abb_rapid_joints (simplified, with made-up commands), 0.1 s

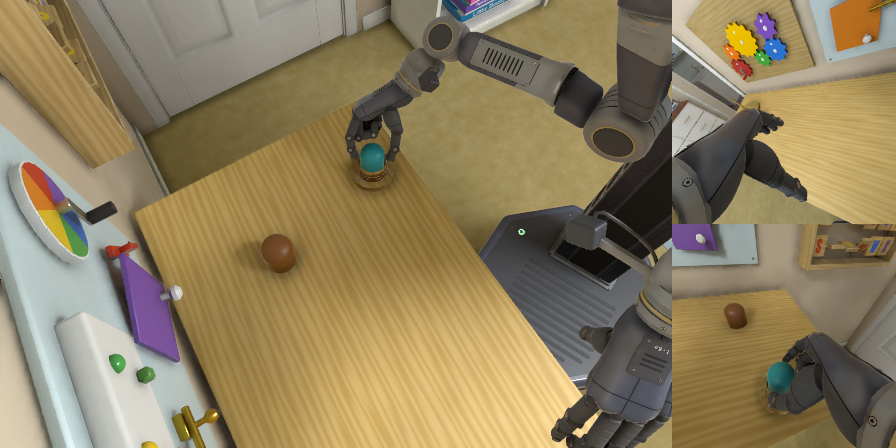R joints 83 -9 7 92 48 -68 -32, 236 -482 69, 47 27 -84, 50 -87 0, 34, tips 14 13 124, 14 80 125, 6 45 65, -10 42 58, -22 41 52. L joints -64 36 27 97 -42 -96 36, 462 -47 289, 3 -7 -100, -97 -25 -1, 96, tips 15 12 123, 21 -106 124, 4 -106 125, -13 -107 122, -28 -104 102. Torso joints 664. Camera 659 -184 898, -30 -29 -91, -60 80 -6
T_ROB_R: MoveAbsJ [83.4,-8.9,7.5,92.2,48.1,-68.1,-32.2], v10, fine, tool0;
T_ROB_R: g_MoveTo 34.4;
T_ROB_R: Set_thumb [14.1,12.7,124.3];
T_ROB_R: Set_index [14.5,79.6,125.3];
T_ROB_R: Set_middle [6.3,44.6,65.1];
T_ROB_R: Set_ring [-9.8,41.8,57.9];
T_ROB_R: Set_little [-22.0,40.6,52.4];
T_ROB_L: MoveAbsJ [-64.1,36.5,26.8,96.9,-42.1,-96.4,36.1], v10, fine, tool0;
T_ROB_L: g_MoveTo 96.0;
T_ROB_L: Set_thumb [15.0,11.9,123.1];
T_ROB_L: Set_index [21.1,-105.6,124.2];
T_ROB_L: Set_middle [4.0,-106.2,125.3];
T_ROB_L: Set_ring [-12.6,-106.9,121.5];
T_ROB_L: Set_little [-28.2,-104.3,102.2];
Set_torso [664.0];

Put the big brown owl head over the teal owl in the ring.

T_ROB_R: MoveAbsJ [83.4,-8.8,7.5,92.3,48.1,-68.2,-32.1], v10, fine, tool0;
T_ROB_R: g_MoveTo 35.1;
T_ROB_R: Set_thumb [15.1,12.1,124.3];
T_ROB_R: Set_index [15.0,81.1,125.3];
T_ROB_R: Set_middle [6.3,43.7,71.6];
T_ROB_R: Set_ring [-9.9,41.0,63.2];
T_ROB_R: Set_little [-21.0,39.3,56.7];
